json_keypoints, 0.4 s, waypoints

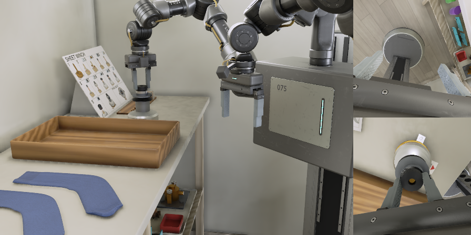R 276 -628 158, 0 0 -100, -98 18 0, 40. L 314 -43 169, 0 0 -100, 0 -100 0, 110. Base. Camera 1045 721 468, -55 -79 -27, -82 57 -2
{"right": {"points": [275.7, -628.8, 278.5, 305.5, -633.8, 158.5, 246.5, -623.1, 158.4]}, "left": {"points": [313.9, -42.9, 288.7, 313.9, -107.9, 168.7, 313.7, 22.1, 168.7]}, "base": [0.0, 0.0, 0.000]}

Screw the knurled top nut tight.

{"right": {"points": [275.3, -629.5, 278.1, 287.4, -653.8, 158.1, 263.8, -605.2, 158.1]}, "left": {"points": [313.8, -43.3, 288.7, 313.8, -108.3, 168.6, 313.7, 21.7, 168.7]}}
